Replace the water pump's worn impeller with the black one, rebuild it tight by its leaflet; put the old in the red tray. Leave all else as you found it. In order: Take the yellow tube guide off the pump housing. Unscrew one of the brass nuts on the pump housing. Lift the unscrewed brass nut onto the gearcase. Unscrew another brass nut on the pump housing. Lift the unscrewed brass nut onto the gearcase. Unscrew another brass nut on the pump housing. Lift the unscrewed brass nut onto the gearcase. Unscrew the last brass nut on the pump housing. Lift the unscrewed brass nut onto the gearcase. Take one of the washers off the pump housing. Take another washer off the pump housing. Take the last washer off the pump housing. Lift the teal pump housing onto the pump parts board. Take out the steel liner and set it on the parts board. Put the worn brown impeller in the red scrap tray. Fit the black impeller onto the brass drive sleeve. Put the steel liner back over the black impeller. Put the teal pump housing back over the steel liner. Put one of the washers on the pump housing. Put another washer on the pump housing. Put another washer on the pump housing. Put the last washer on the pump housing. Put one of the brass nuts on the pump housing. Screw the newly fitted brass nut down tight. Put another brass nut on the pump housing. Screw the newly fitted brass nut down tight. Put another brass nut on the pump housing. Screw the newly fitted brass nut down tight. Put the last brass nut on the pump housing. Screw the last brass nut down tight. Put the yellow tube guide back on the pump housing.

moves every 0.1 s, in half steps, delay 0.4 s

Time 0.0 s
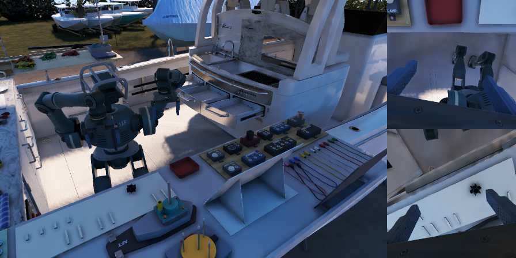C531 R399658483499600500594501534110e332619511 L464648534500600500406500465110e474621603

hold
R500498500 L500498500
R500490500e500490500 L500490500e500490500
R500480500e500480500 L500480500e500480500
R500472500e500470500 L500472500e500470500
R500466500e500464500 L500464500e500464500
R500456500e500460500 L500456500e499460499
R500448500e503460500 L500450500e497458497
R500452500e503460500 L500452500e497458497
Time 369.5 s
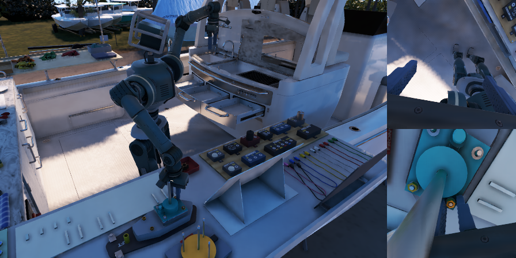C531 R479697442499600500400499509018e431593472 L527585644500600500470500405110e479558696

R497502500500612500496
R497502500501612501500
R499502501501602501500
R499502501501564501500
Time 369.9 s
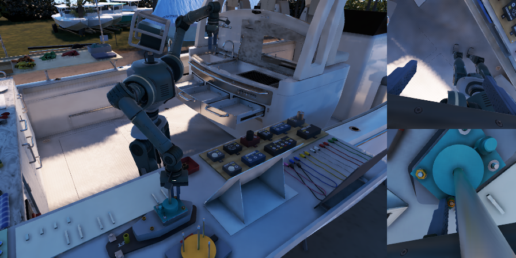C531 R479697442500600500401500514012e433591472 L527585644500600500470500405110e479558696

hold
hold
R497502500500500500500
hold
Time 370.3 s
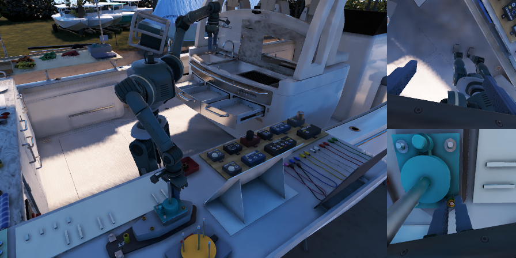C531 R479697442500600500440500580012e439587475 L527585644500600500470500405110e479558696

hold
R497502500499454501510
R497502500499406501506
R500500500500390500500
R501498499500390500500
R500500500500392500500
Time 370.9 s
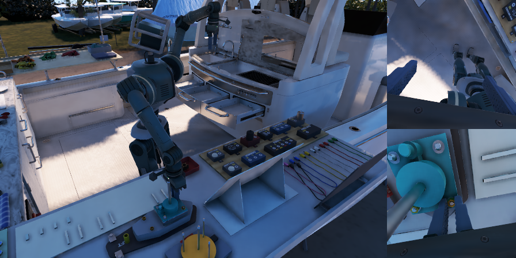C531 R479697442500600500439500580012e438588475 L527585644500600500470500405110e479558696

R500500500500406500491
R500500500500484500500
R497500500500566500500
R497500500500604500500
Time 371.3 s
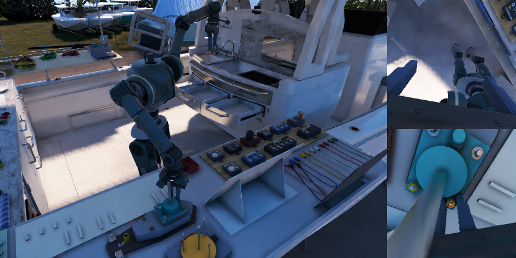C531 R479697442499600500400499509018e431593472 L527585644500600500470500405110e479558696

R497500500501612501496
R499500501501612501500
R499500501500598503510
R499500501499518501506
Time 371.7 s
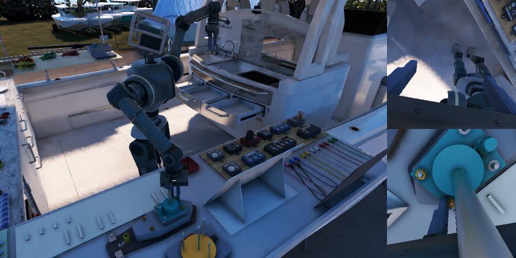C531 R479697442500600500401500514012e433591472 L527585644500600500470500405110e479558696

R500500500500434500500
R499500499500398500500
R497500497500392500500
R500500500500392500500
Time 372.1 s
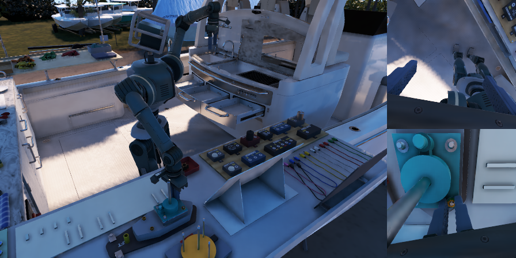C531 R479697442499600500434499575020e438588474 L527585644500600500470500405110e479558696

R500500500500406500491
R500500500500482500500
R497500500500566500500
R497500500500604500500
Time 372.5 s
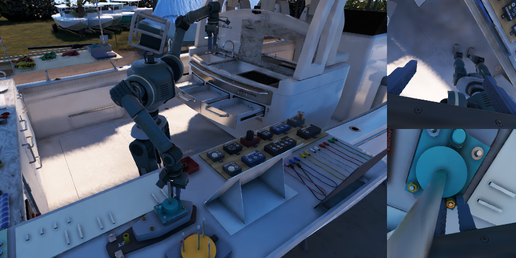C531 R479697442499600500400499510018e431593472 L527585644500600500470500405110e479558696

R499500501500612500500
R499500501501612501496
R499500501501596501510e528484510
R499500501500518503506
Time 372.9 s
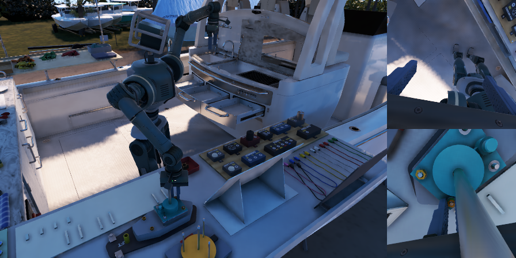C531 R479697442500600500401500514012e433592472 L527585644500600500470500405110e479558696

R499500499499434501500
R499500499500398500500
R500500500500392500500
R501500499500390500500
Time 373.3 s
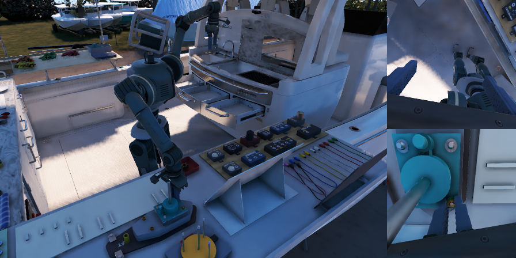C531 R479697442499600500434499575020e437589474 L527585644500600500470500405110e479558696

R500500500500406500491
R500500500500484500500
R497500500500566500500
R497500500500604500500
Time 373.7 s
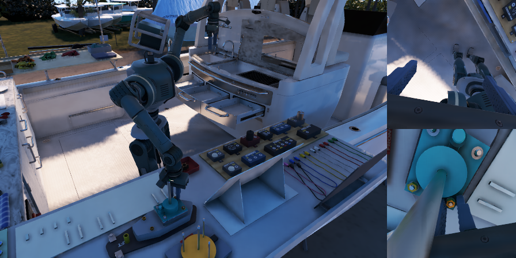C531 R479697442499600500400499510018e430593471 L527585644500600500470500405110e479558696

R499500501500610500496
R499500501500612500500
R499500501501596501510
R499500501501516501506
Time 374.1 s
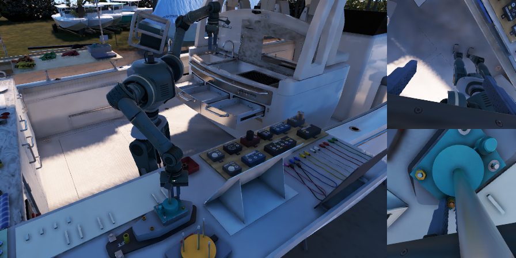C531 R479697442500600500401500515012e432592472 L527585644500600500470500405110e479558696

R499500501500434500500
R499500499500398500500
R500500497500390500500
R500500500500390500500
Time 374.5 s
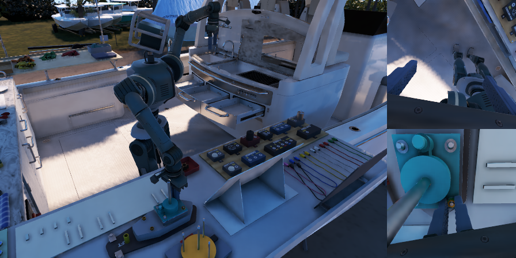C531 R479697442499600500434499575018e437589474 L527585644500600500470500405110e479558696

R500500500499406499491
R500500500500484500500
R497500500500566500500
R497500500500604500500
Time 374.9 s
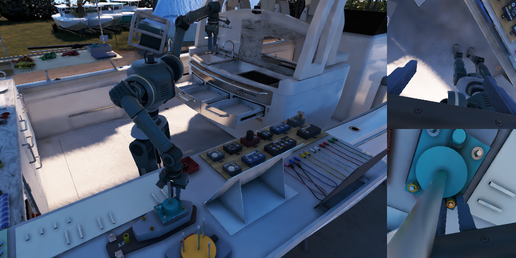C531 R479697442499600501400499509018e430594471 L527585644500600500470500405110e479558696

R497502500501612501496
R499502501501612501500
R499502501500596503510
R499502501500518503506
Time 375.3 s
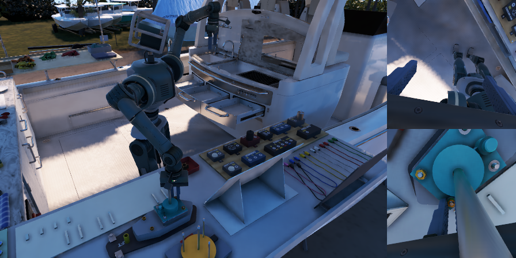C531 R479697442500600500401500514012e432592472 L527585644500600500470500405110e479558696

R499500499500434500500
R499498499500396500500
R500498500500390500500
R500500500500392500500
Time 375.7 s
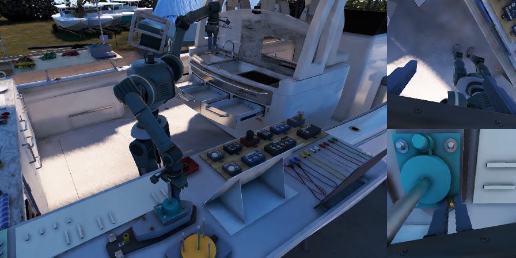C531 R479697442499600500434499575020e437589474 L527585644500600500470500405110e479558696

R500500500500406500491
R500500500500482500500
R497500500500566500500
R497500500500604500500
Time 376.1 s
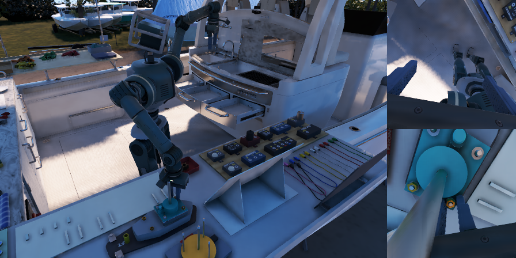C531 R479697442499600501400499509018e430593471 L527585644500600500470500405110e479558696

R497500500500612500500
R497502500501612501496e531482510
R499502501500596503510
R497500500499518501506
